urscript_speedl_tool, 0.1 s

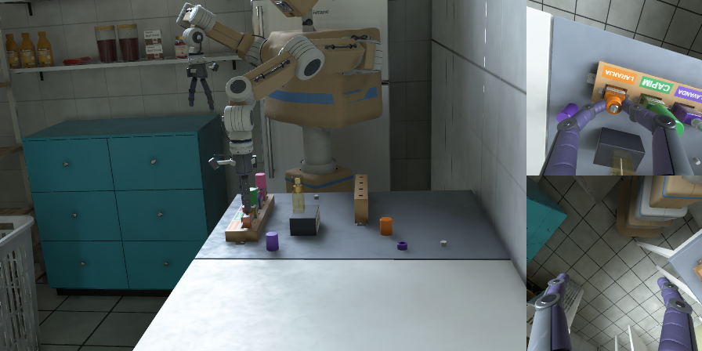R -245 310 2097, 0 100 0, 58 0 -82, 126, tips 0 -74 146, 0 74 147. L -81 496 1480, 0 100 0, -14 0 99, 19, tips 0 18 146, 0 -18 147. Base. Camera 581, -2 27 96, 100 7 0

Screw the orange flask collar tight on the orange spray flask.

speedl(in_tool([0.004, -0.002, -0.001, 0.00, 0.00, 0.00]), a=5) # right
rq_move(0) # right
set_thumb([0.000, 0.000, 0.000]) # right
set_index([0.000, 0.000, 0.000]) # right
speedl(in_tool([0.000, 0.000, 0.000, -0.03, -0.02, -1.49]), a=5) # left
rq_move(205) # left
set_thumb([0.000, 0.022, 0.000]) # left
set_index([0.000, -0.023, -0.002]) # left
set_base([0.000, 0.000, 0.00])
